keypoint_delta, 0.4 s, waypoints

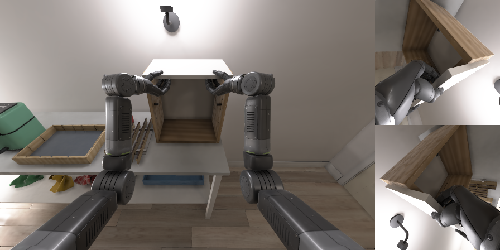R 113 196 591, -48 -32 82, -15 95 28, 11, tips 15 36 123, 22 62 125, 3 63 125, -13 62 122, -28 58 109. L -110 198 590, 47 -32 82, -15 -95 -29, 11, tips 15 -35 123, 21 -61 126, 3 -62 125, -13 -60 122, -28 -56 110. Base. Head 0 38. Camera 640, 0 62 78, 100 0 0

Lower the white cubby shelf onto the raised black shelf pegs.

R500493496499506501502485495t508548466i498468484m502481491r501490496l501497499 L501493496499506501497485495t508451466i499532482m502518491r501510496l500499500 B500500500
